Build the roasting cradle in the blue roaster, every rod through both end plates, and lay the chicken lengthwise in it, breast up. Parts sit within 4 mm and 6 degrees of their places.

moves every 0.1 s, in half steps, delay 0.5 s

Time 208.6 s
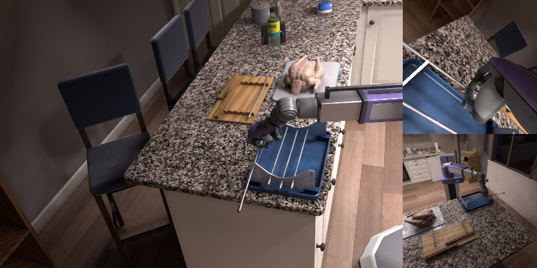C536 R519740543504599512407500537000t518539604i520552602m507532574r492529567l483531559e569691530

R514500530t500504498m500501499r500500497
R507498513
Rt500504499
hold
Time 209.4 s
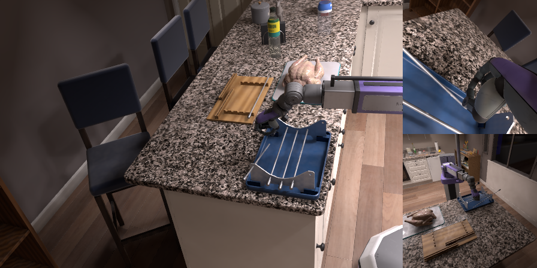C536 R526743563500600500407500536000t518540603i520551602m507533573r492529566l483531558e578694551

Rt500500499i500500499m500501503r500500503l501500504
Rt500496500i499505501m500501503r500501506l500500506
Rt500493502i499509503m500500508r500501507l500501508
Rt500493501i498509503m500501508r499502506
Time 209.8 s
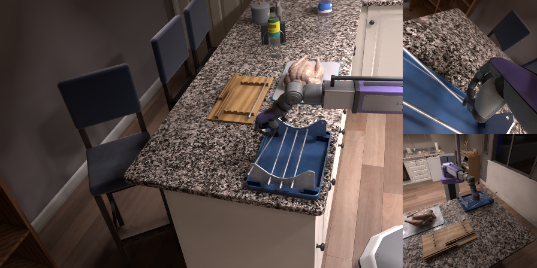C536 R526743563500600500407500537000t517541603i520552602m507533573r492529566l483531559e578694551

Rr500501503l499501506
Rm500501503r500501502l500501502
Ri500501500m499501503l500501502
Rm499501502
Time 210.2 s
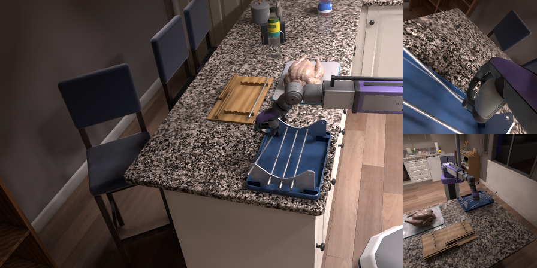C536 R526743563500600500407500537000t517537604i519557603m507534578r492530574l483531565e578694551

Rm500501502
Rm500501501
hold
hold
R502480501
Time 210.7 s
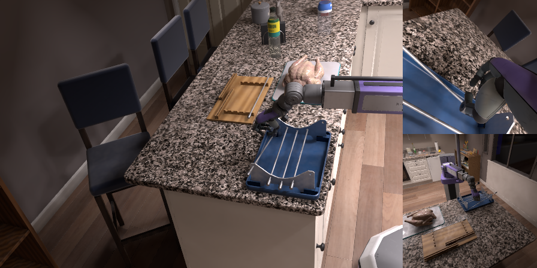C536 R526743563500600500407500537002t517533604i518563605m506536587r492532578l482532570e578694551

R503466504499500502500
R506474510488500505500
R510500521478498509500
R512528529469498511500
R513544531467498512500
R510554523471500512500
R506556514478500509500
